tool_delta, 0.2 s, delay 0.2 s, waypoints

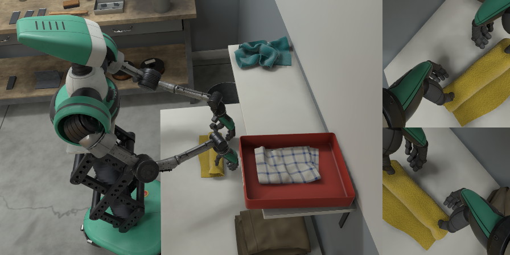R 68 1416 1042, -34 94 -1, 91 33 25, 44, tips 15 17 124, 21 76 125, 4 76 125, -13 76 121, -28 78 109. L 70 1415 1205, -35 94 -5, -93 -33 16, 43, tips 15 -18 124, 21 -76 125, 4 -76 125, -12 -77 121, -27 -78 109. Base. Camera 2241, -4 74 67, 100 6 0

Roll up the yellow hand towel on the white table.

R499506517500500500501t500499500i500501501m500501500l501500500 L498494517500500500501t500500500m500500500l500500500 B500500500
